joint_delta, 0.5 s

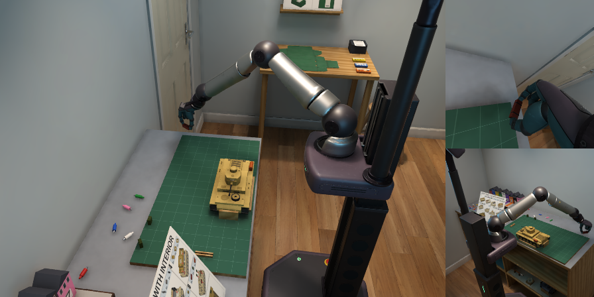R joints 33 64 9 65 -42 17 41, 680 -330 91, 0 0 -100, 80 -59 0, 24, tips 15 20 124, 16 74 125, 6 45 62, -10 43 56, -22 42 51. Torso joints 801. Base. Camera 291 1112 1010, 12 -81 -58, -99 -15 0

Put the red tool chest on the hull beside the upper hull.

R326309330722506532758484t501516497i502484497m500499500r500500500l500500500 B500500500
